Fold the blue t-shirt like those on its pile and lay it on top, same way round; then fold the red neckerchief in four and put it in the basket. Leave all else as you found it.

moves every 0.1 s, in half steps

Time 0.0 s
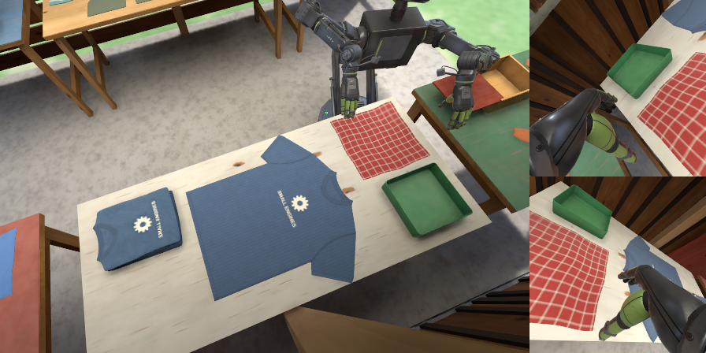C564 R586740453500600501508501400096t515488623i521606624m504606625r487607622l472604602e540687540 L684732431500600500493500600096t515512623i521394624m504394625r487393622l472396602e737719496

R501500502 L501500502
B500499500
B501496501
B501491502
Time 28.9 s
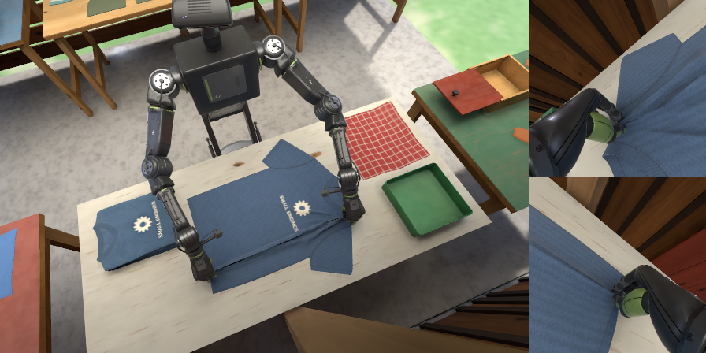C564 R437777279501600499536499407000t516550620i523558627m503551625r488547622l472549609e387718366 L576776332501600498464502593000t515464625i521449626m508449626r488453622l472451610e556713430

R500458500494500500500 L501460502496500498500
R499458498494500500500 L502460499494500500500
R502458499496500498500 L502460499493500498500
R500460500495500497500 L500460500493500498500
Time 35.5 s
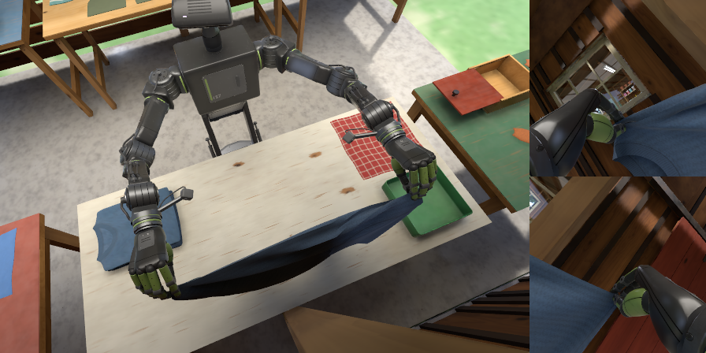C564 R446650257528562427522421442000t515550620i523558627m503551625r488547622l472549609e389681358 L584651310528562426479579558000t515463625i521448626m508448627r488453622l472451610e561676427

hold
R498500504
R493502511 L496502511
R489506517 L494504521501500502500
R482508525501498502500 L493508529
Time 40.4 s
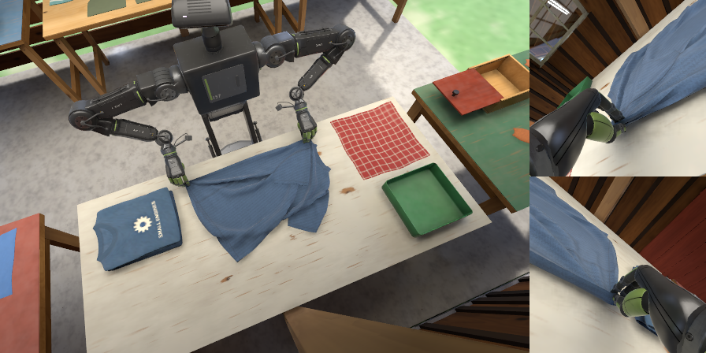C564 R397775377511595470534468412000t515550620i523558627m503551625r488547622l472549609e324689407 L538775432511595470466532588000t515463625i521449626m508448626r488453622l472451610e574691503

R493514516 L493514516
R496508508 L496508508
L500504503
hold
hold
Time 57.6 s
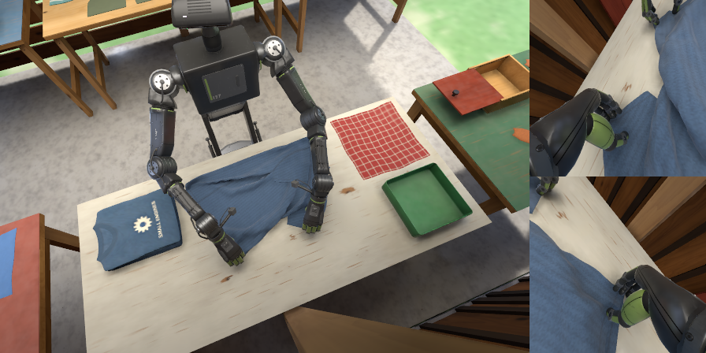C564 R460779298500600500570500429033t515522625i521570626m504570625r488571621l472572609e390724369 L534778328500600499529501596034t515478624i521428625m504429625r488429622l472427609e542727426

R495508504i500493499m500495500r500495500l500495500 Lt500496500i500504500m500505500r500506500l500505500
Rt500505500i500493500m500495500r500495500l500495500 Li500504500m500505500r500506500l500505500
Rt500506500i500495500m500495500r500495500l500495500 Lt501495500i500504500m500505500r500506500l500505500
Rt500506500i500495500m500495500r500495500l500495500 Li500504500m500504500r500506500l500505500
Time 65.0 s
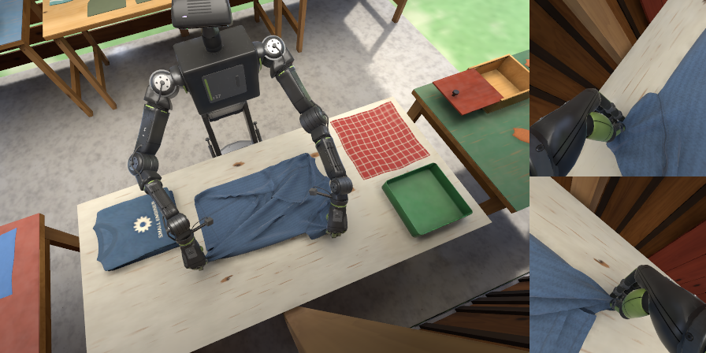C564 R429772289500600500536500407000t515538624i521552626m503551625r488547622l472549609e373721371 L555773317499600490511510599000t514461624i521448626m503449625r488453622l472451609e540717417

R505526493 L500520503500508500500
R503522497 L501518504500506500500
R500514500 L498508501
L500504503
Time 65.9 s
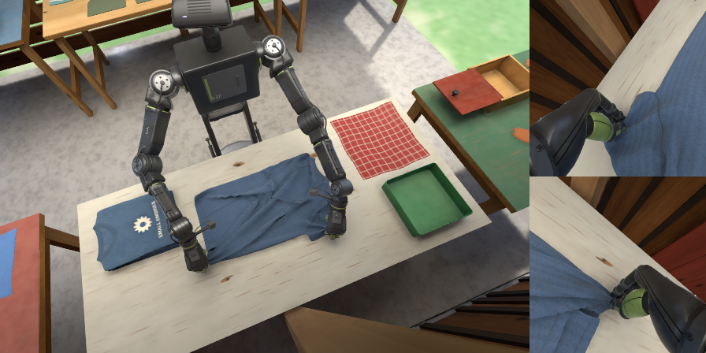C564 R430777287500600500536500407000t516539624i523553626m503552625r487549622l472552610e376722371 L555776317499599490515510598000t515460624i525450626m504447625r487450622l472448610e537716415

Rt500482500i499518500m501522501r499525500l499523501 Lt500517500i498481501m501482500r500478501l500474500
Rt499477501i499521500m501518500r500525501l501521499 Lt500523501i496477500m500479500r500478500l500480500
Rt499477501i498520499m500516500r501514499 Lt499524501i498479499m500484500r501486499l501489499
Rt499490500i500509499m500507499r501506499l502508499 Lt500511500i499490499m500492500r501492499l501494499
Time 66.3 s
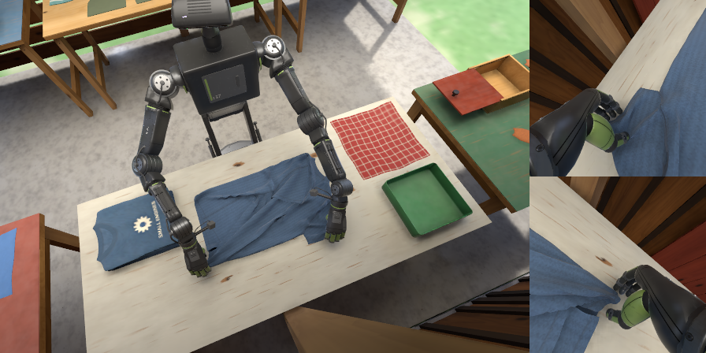C564 R430777287500600500536500407042t515518624i521575625m504574625r487575622l472575609e376722371 L555776317499599490515510598041t515482624i522425625m504425625r487427622l471426610e538716415

Rt500498500i500502500m500503500 Lt500503500i499497500m500498500
Lt500499500r500498500
hold
Rt500501500
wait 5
R500498503 L500498503
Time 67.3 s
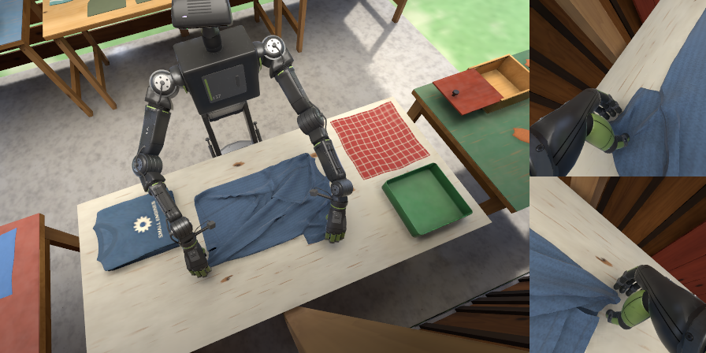C564 R430777287500600500536500407042t515518624i521575626m504575625r488576622l473578609e376722371 L555776317499599490515510598042t515482624i521425626m504425625r488424622l472423609e538716415

R500490503 L498488501
R498480501 L498476501503498500500
R501466502 L500460503503496500500
R500456503 L500446503506494500500
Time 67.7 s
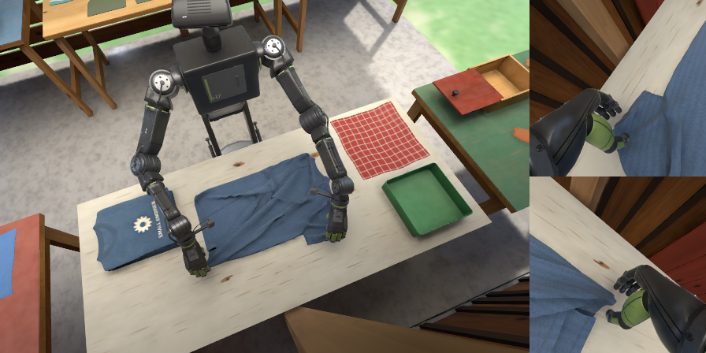C564 R430771287500600500536500407042t515518624i521575626m504575625r488576622l473578609e375721371 L555770317499600492513508599042t515482624i521425626m504425625r488424622l472423609e540716416

R501446504 L500440506508492501500
R501442504501500502500 L499434508508488501500
R498440510505500503500 L501434523510486499500
R499440517507500502500 L504436533511484501500e537486522
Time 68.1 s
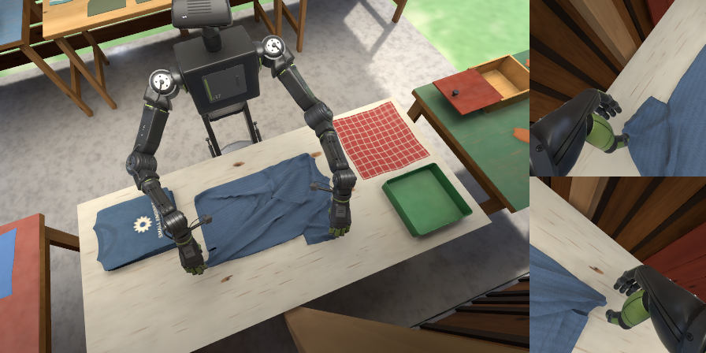C564 R430759289498600502536503407042t515518624i521575626m504575625r488576622l473578609e373717369 L555755321500600499504501600042t515482624i521425626m504425625r488424622l472423609e545713419

R497442524508500504500 L505436543511484501500
R496442529508500504500 L506436550511484501500
R494444534510500502500 L508442556514484501500
R494446536510500502500e483474496 L507446557514484501500
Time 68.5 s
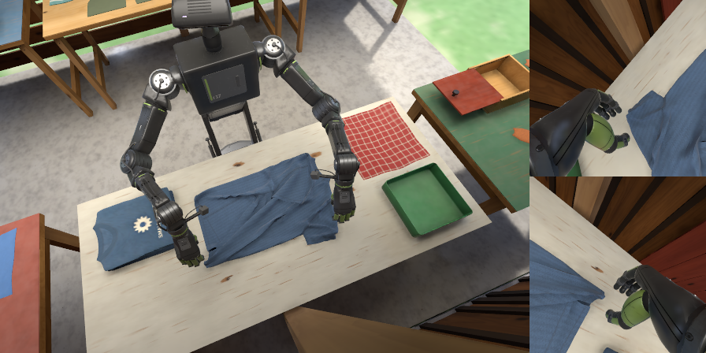C564 R429746295496600509535510407042t515518624i521575626m504575625r488576622l473578609e370712368 L557742332499600508492492599042t515482624i521425626m504425625r488424622l472423609e553711425

R494448536507500502500 L504448557511486501500
R493448538507500502500 L502450558511486501500
R495450538508500504500 L502454558510486502500
R495452538508500504500 L501458557508486504500
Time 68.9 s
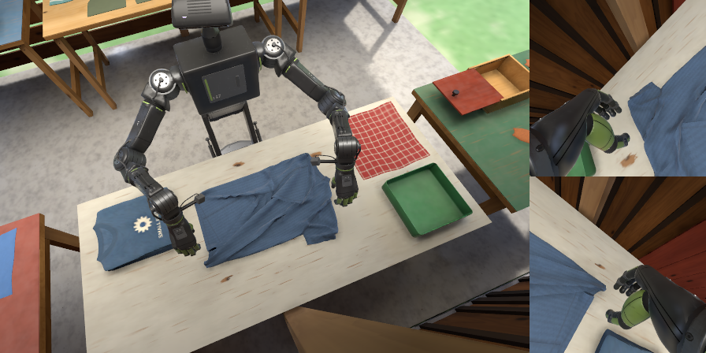C564 R427735303494599514535515408042t515518624i521575626m504575625r488576622l473578609e367707368 L557731345497599515481485597042t515482624i521425626m504425625r488424622l472423609e559709431

R495454541508500504500 L501460560508488504500
R495456544508500504500 L498460562508488504500
R496456545507500502500 L497462568508488504500
R496458545507500502500 L496466569508488504500
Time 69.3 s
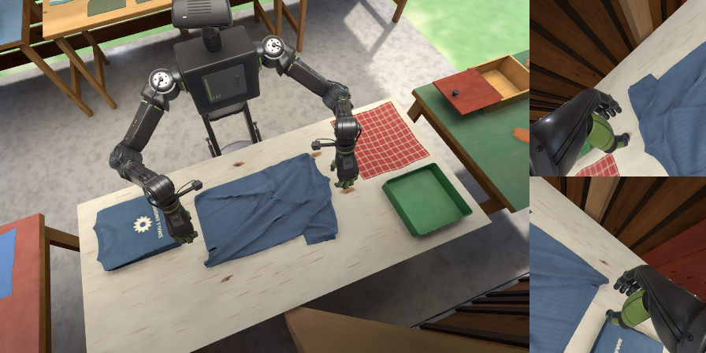C564 R426725313492598519534521408042t515518624i521575626m504575625r488576622l473578609e365704367 L557723359493598520472479594042t515482624i521425626m504425625r488424622l472423609e564707437

R496462545507498502500 L496470564507490502500
R495466541507500502500 L497476558507490502500e522480529
R496476532507500502500 L496482545507492502500e523474530
R497486524 L496488532504496502500e520474527
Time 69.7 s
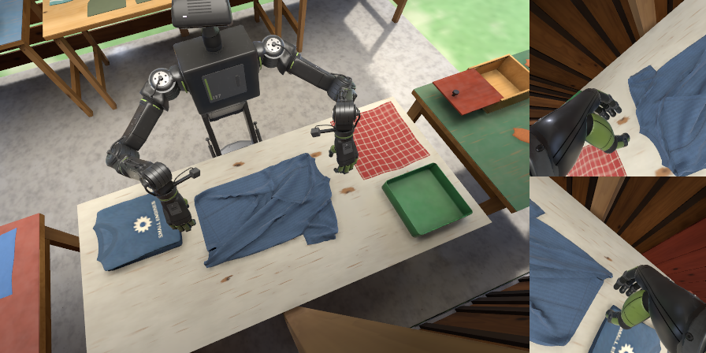C564 R425718321491597523534525410042t515518624i521575626m504575625r488576622l473578609e364701367 L556718370491597524466475590042t515482624i521425626m504425625r488424622l472423609e569704444

R498494513 L497496518501498502500
R500498506
hold
hold
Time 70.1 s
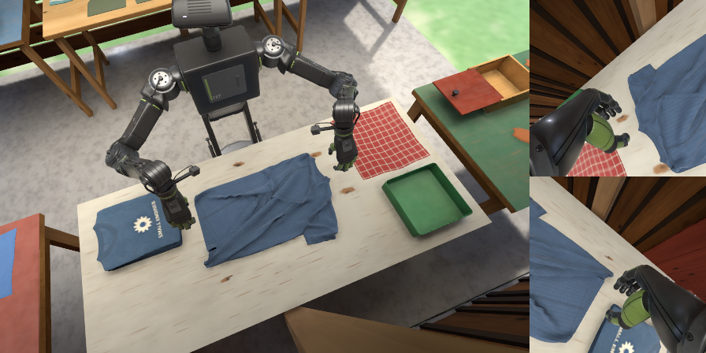C564 R425718322490597524534525410042t515518624i521575626m504575625r488576622l473578609e363701367 L556717371490597524465474590042t515482624i521425626m504425625r488424622l472423609e570702446

hold
Lt500502501i500496501m500499501r500501500
Lt500511502i501487502m500492502r500511496l501505499
Lt500522501i502478501m501481502r501528480l504521492
Lt500526498i502478498m502474499r502533460l507538473
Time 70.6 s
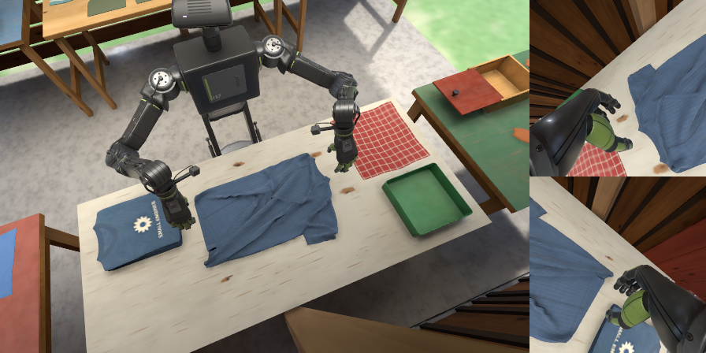C564 R425718322490597524535526410042t515518624i521575626m504575625r488576622l473578609e363701367 L556717371490597524465474590073t515497626i522407628m504412627r488445610l475437605e570702446

Lt500520497i502483496m502477498r502521454l506532457
Lr502509469l502516463
Ll500501479
Lr500500497l500499492
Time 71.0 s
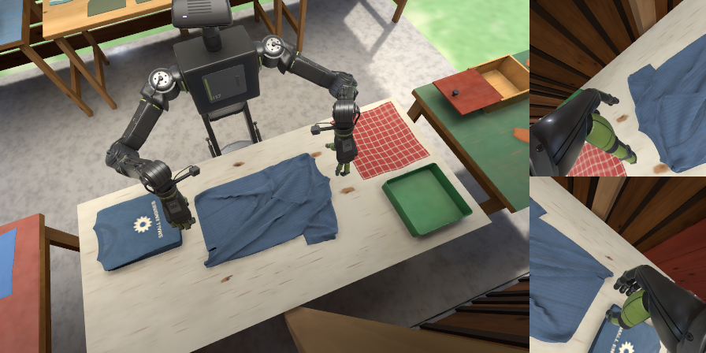C564 R425718322490597524535525410042t515518624i521575626m504575625r488576622l473578609e363701367 L556717371490597524465474590096t515512623i523399626m506394625r490461571l478461563e570702446

Lr500499495l501499496
Rt500497501i500504501m500501501r500499500
Rt500489502i501513502m500508502r500489496l500495499 Lr500500498
Rt500478501i502522501m501519502r501470478l504475492 Lr500500499
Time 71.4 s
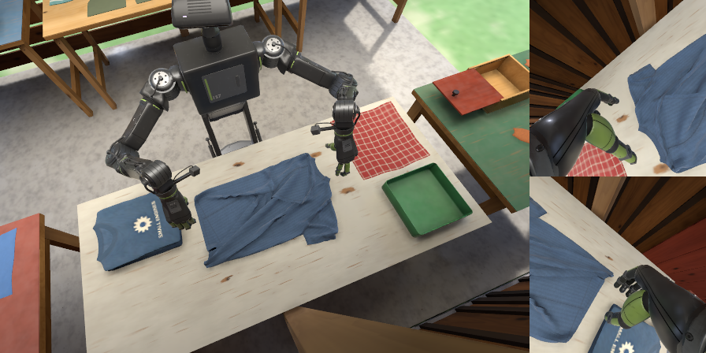C564 R425718322490597524535525410055t515512626i522584627m504580627r487569619l473574609e363701367 L556717371490597524466474590096t515512623i523399626m506394625r490460567l479461560e570702446

Rt500474498i502522498m502526499r502466458l506463474
Rt500480497i502518497m502523498r503477454l505468459 Lr500500499
Rr502493467l503485462
Rr500500485l500499478
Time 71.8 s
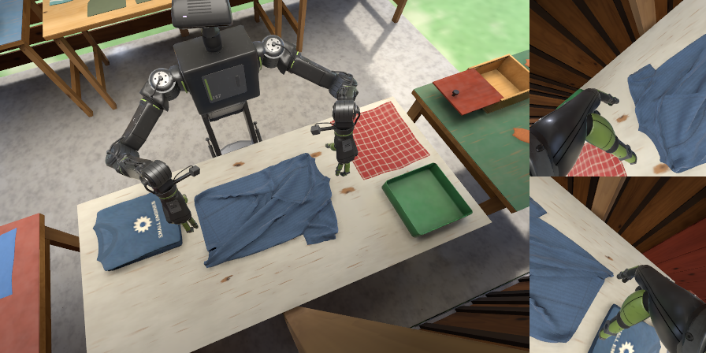C564 R425718322490597524535525410096t515488623i524605624m506606625r490539569l478538566e363701367 L556717371490597524465474590096t515512623i523399626m506394625r490460566l479461560e570702446

Rr500501496l500501490
Rt500504501i500494501m500495500r500501498 L498502504t500496501i500501500m500505500
R501512507t500516501i500484501m500488500l501500497 L492510512499502498500t500488502i500509500m500512500
R502526514496498498500t500516501i500485501m500488500r500500499 L485522526497506500500t500489501m500512500
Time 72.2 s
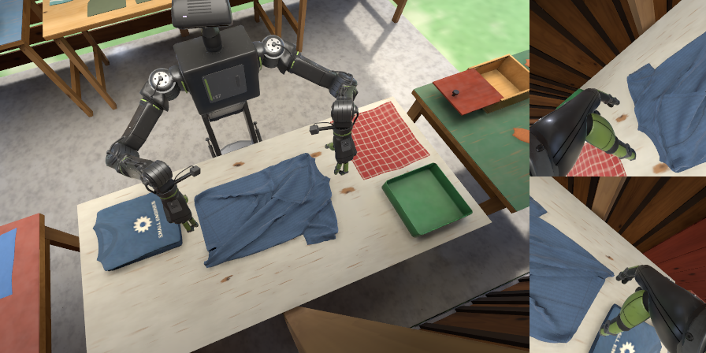C564 R426719322491597523535525410084t515497625i524595625m506598625r490540566l479539560e363701368 L555719373491597524466475591086t515505625i523405627m506402625r490460566l479461560e571703447

R501544523493494498500t500513500i500488500m500488500 L475538542494510500500t500487500m500512500
R500558528492494496500t500512500i500488500m500488500 L467554554493512498500t500490500i501506499m500512500
R500566528490494495500t500514500i500488500m500488500 L465562558492514496500t500488500i500509499m500512500
R499568527490492495500t500514500i500488500m500488500 L468564556492514499500t500487500i500510500m500512500
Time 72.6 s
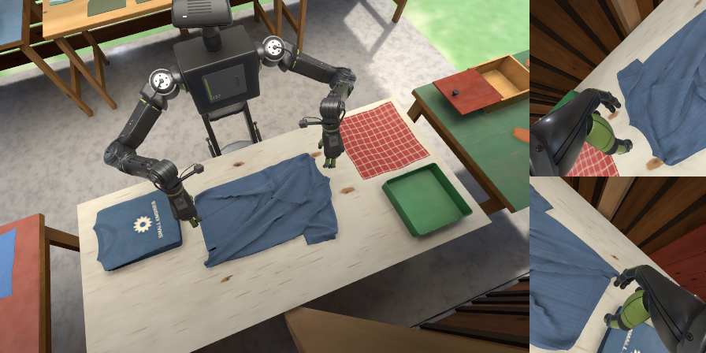C564 R426732328493598516540518410053t515514624i524580625m506584625r490540566l479539559e357707373 L548731384495598519475481595061t515491625i524415625m506416625r490460566l479461560e573708460

R501568526490492495500t500510500i500495500m500488500 L470566554492514499500t500489500i500511500m500512500
R501570526490492495500t500502500i500495500m500493500 L470568551492514499500t500490500i500512500m500510500
R498570523490494495500t500502500i500496500m500495500e466512534 L472568550492514499500t500498500i500505500m500505500
R497570521490494495500i500498500m500499500 L474570550490514498500t500498500i500505500m500503500
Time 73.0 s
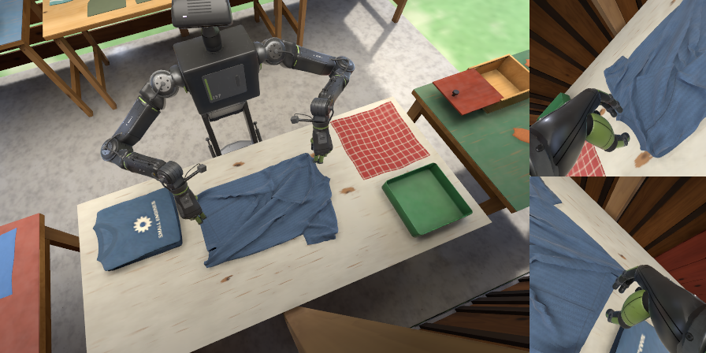C564 R426747332496599509545510411039t515520624i524573625m506574625r490540566l479539559e349711381 L542746395498599513485487598040t515482625i524426626m506427625r490460566l479461560e574710478

R497570518490492495500t501514497i499493499m500493498r500500498l500500499 L478570548490514498500t500501500i500501500m500501500
R496570517490492495500t500504499i499497499m500497499r500500499l500501500 L478572545492514499500t500492499i500505499m500504499r500500499l500500499
R494572515492494496500t501514497i499492499m500492498r500500498l500501498 L479576544490514498500t500497500i500501500m501500500r499500500
R496570514492494496500t499494501i500503500m500502501r500500501l500500501 L482576541489512499500t500491498i500505499m500504499r500500499
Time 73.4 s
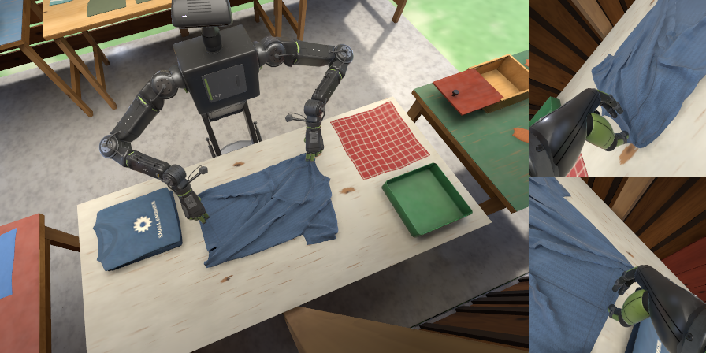C564 R425763335498600503550503414022t516530622i523567624m506568624r490540565l479540558e344715387 L538762404500600505495495600033t515477624i524429625m506429625r490460566l479461559e574706491

R496556511495494497500i501504501 L486562533490508501500t500501500i500499500m500498500r500500501
R496540508496496498500t499491502 L491546523492506499500
R500522503 L495526512
R500510500
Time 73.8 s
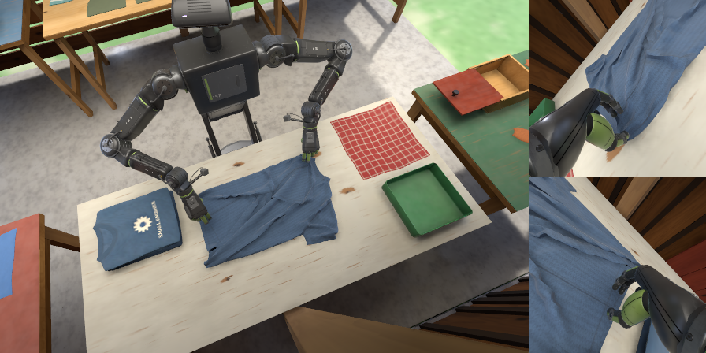C564 R425770337500600500552500415035t515522624i524572625m506572625r490540566l479539560e343717391 L536770408500600500499500600035t515478624i524428625m506428625r490460567l479461559e573705497

R500502500
Lr500500499
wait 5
L502502499
Ll500500501
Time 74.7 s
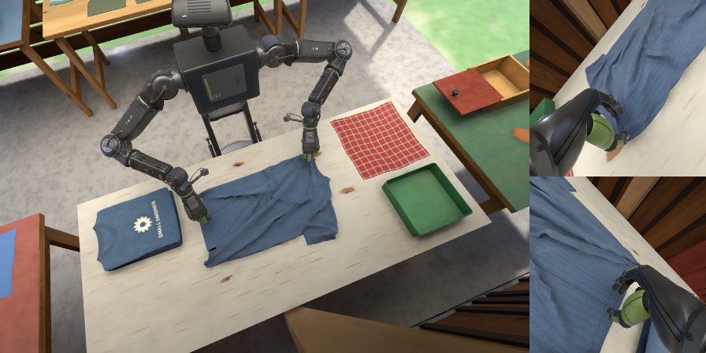C564 R425770337500600500552500415036t515522624i524572625m506572625r490540566l479539560e343717391 L536770408500600501498499600035t515478624i524428625m506428625r490460566l479461559e573705497

hold
hold
R498506501 L500506500
R498518501 L500516497
R497528500500498500500 L499526496498500501500
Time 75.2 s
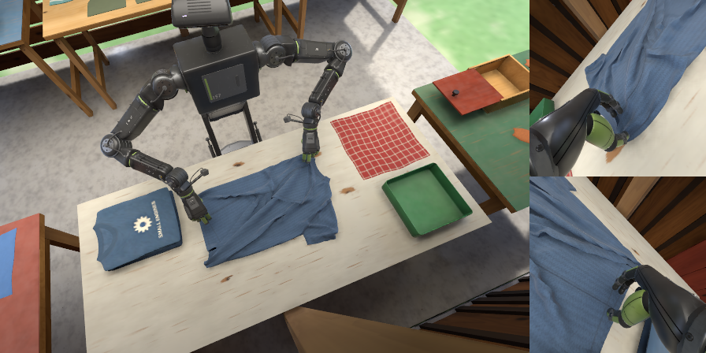C564 R425771337500600500552500415036t515522624i524572625m506572625r490540566l479539560e343718391 L537771407500600501498499600035t515478624i524428625m506428625r490460566l479461560e573706496

R499530498 L499528496
R499528498 L500526494
R498528501 L499526496
R498524501 L499524496
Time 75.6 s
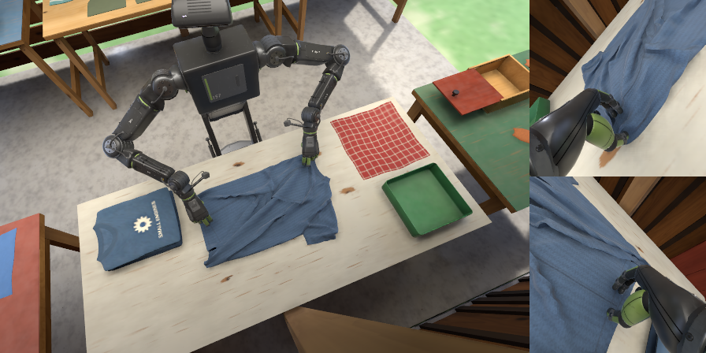C564 R425777336500600500553500415036t515522624i524572625m506572625r490540566l479539560e344720392 L536777406500600500498500600035t515478624i524428625m506428625r490460566l479461560e572710496

R498516501 L499516498
R500508500 L500510500
R500506500 Lm500500501
R501508502
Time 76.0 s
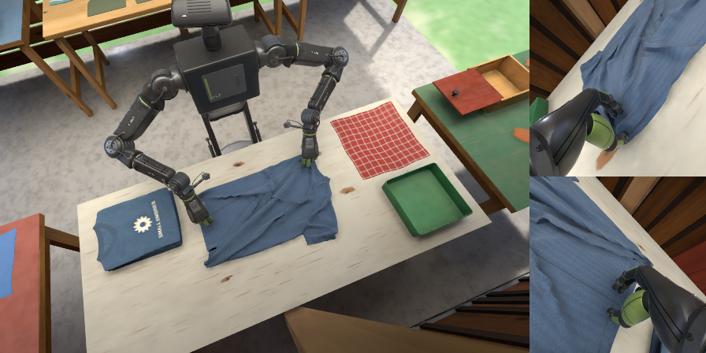C564 R425779336500600500553500415036t515522624i524572625m506572625r490540566l479539560e344721392 L536778405500600499498501600034t515478624i523429625m506428625r490460566l479461560e571712496

Li500498501
R498508501t501500500
hold
Li501497501m500499501
Lt500501501
Ri499500500m501501501 Lm500498501
hold
Li500497501
Ri500499500 Li500496501m501498501
Rt501501500
Rt501505500i500495500m500495500 Lt500493499i500505500m500505500
Rt500505500 L500506503i500506500
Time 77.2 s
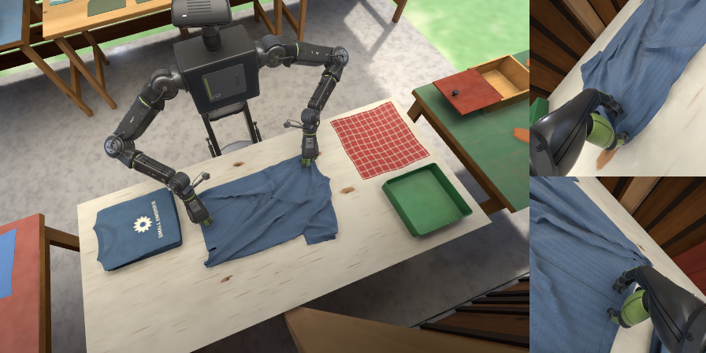C564 R425780336500600500553500415034t515522624i523571625m507571625r490540566l479539560e344721392 L536778405500600499498501600033t515478625i524429626m507429626r490460566l479461560e571712496

Ri500495500m500495500 Li500507500m500506500
Rt500505500i500495500m500495500 Lt500495500i500507500m500506500
Ri500495500m500495500 L500508503i500507499m500506500
R498506501t500505500i500495500m500495500 Lt500497500i500508499m500506499
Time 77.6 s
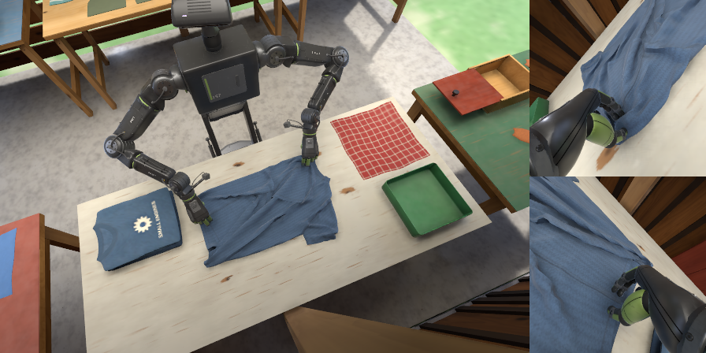C564 R425779336500600500553500415024t515526625i523565626m507564625r490540566l479539560e344721392 L536778405500600499498501600019t515471624i524437626m506436626r490460566l479461560e571712496

Rt500505500i500494500m500495500 Lt500496500i500507500m500506500
Rt500505500i500494500m500495500 Lt500495500i500506500m500505500
R500508503t500505500i500494500m500495500 Lt500495500i500506500m500505500
Rt500506500i500494500m500495500 Lt500494499i500508499m500506499
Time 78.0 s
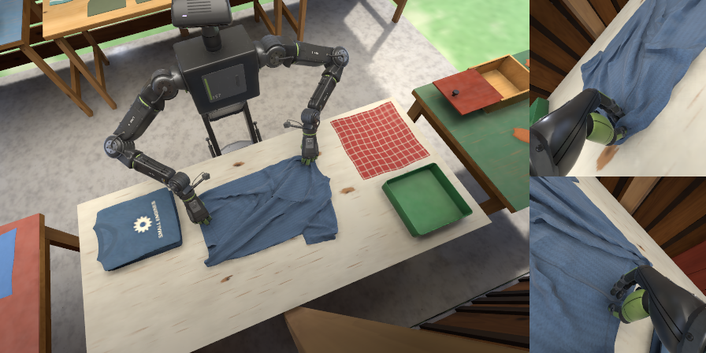C564 R425779336500600500553500415013t515531625i524559626m507559625r490540566l479539560e344721392 L536778405500600499498501600010t515467625i524443626m507442626r490460566l479461560e571712496

Rt500506500i500494500m500495500 Lt500494499i500508499m500506499
R498508501t500506500i500493500m499494500 L500508503t500494500i499508499m500506500
Rt500507499i500493499m499494500 Lt500494500m500506500
R498508501t500508499i500492498m500494499 Lt500498499i499502499m499506499
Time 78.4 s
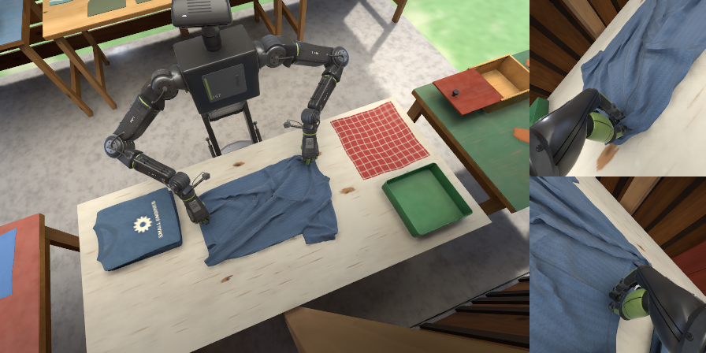C564 R425779336500600500553500415003t515534625i524552626m506553626r490540566l479539560e344721392 L536778405500600499498501600004t515466626i524450626m507446626r490460566l479461560e571712496

Rt500504499m500494499 Lt501483494i497509497m499508496r500500499l500500499
Rt501509497i499496498m500496498 L500508503t503468487i495515494m498514492r500500497l500500497
Rt503525490i496489495m498489494r500500498l500500498 L500506503t505456478i493520490m498519488l501500497
R498506501t505538482i494484492m498483490r500500497l501500497 L500506503r500500497
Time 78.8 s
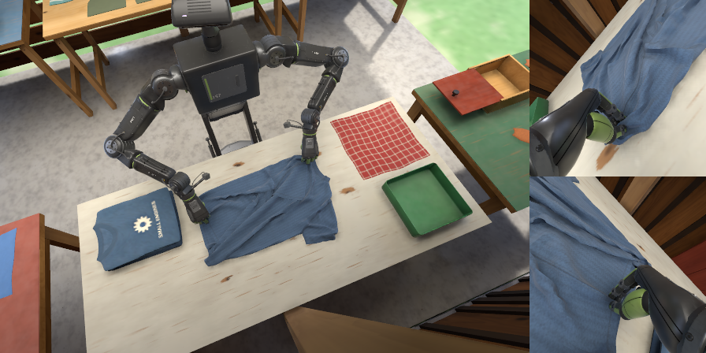C564 R425779336500600500553500415000t515536625i524549625m506551625r490540566l478539559e344721392 L536778405500600500498500600000t515465625i525451625m504450625r490460563l479461558e571712496

R498506501t506542478i493481491m498481488 Lr500500497l501499498
Rr500500497l501501497 Ll501500498
R500508500r500500497 Lr500500497l500500498
Rl500500498 Lr500500497l500500498
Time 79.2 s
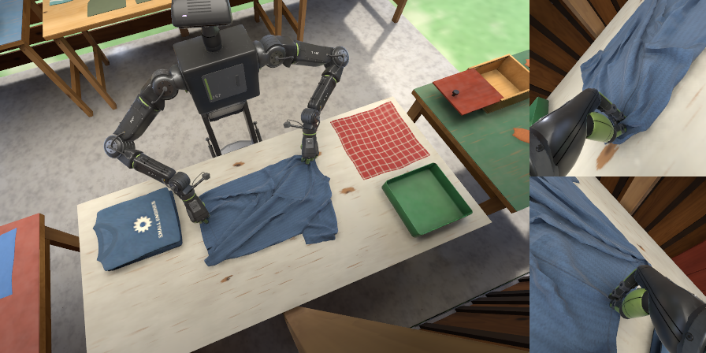C564 R425779336500600500553500415000t515538625i523547625m506550625r490540561l479540555e344721392 L536778405500600500498500600000t515465625i525451625m506449625r490460560l479460555e571712496

Rr500500497l500500498 L500508500l500500498
Rl500500498 Lr500499497l500499498
Rr500501497l500501498 Ll500499498
Rl500501498
Rl500501498 L500506503r499499499l500499499
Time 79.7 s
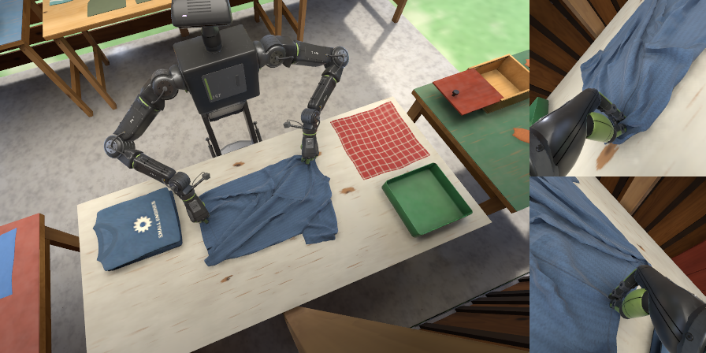C564 R425779336500600500553500415000t515538625i523547625m506550625r490541558l479541553e344721392 L536778405500600500498500600000t515465625i525451625m506449625r490459557l478459552e571712496

Rr499501498 Ll500499499
Rl500501499 L500506500r499498499
R498506501r500501499
Rr500502499
L500508500
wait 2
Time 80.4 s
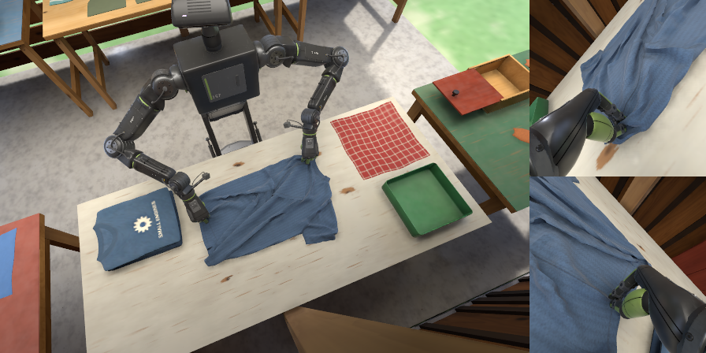C564 R425779337500600500553500415000t515538625i523547625m506550625r490543556l478542551e344721392 L536778405500600500498500600000t516465625i525451625m506449625r490457556l478458551e571712496

R498498501 L501500502
R497486500 L503490500500498500500
R497470497502502499500 L506476495500494500500
R496456498 L508464494500492500500
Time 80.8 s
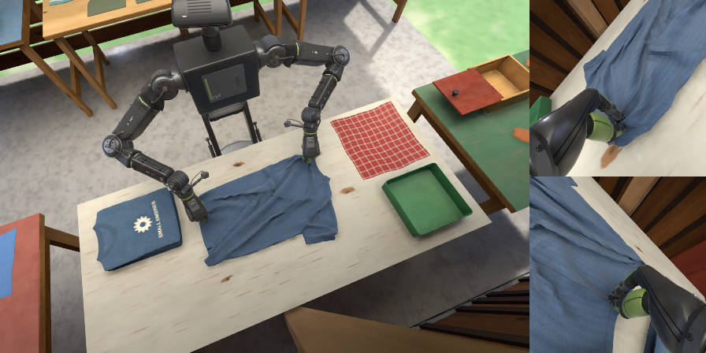C564 R424775336500600501552500415000t514539624i523547625m506549625r490543556l478542551e343719392 L537775405500600500496500600000t515465625i525451625m506449625r490457556l478458551e572710495

R493452498500504500500 L509462492500492500500
R495452497 L511464488499492498500
R495452497499504498500 L511466488497492500500
R492452496496504498500 L512466487497492500500
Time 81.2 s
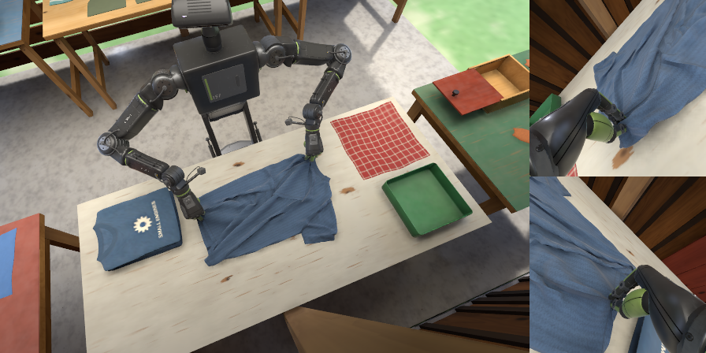C564 R423764335501600499550499413000t514539624i523547625m506549625r490543556l478542551e341715391 L540766402500600499489501599000t515465625i525451625m506449625r490457556l478458551e573708495

R492452496496504498500 L514466486497492500500
R492454496497506497500 L516468481497492500500
R492454496497506497500 L517470480496492498500
R490454495497504500500 L519470479496492498500
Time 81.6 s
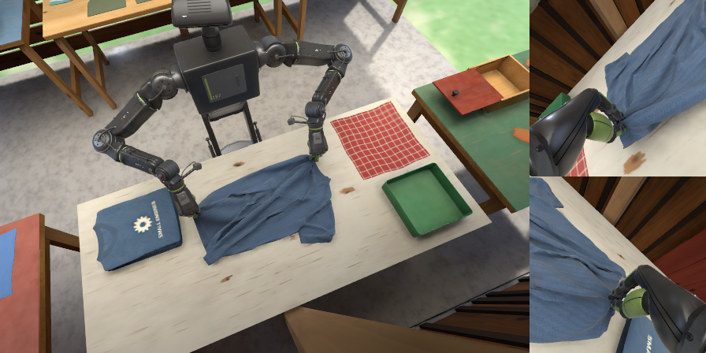C564 R421753334503600497547496412000t514539624i523547625m506549625r490543556l478542551e339710391 L543759398501600496484504599000t515465625i525451625m506449625r490457556l478458551e574707493

R490452495497504500500 L520470478496492498500
R490456495496506498500 L520474478497492500500
R492464496 L516480481497494500500
R495476497499502498500 L510488487497496500500
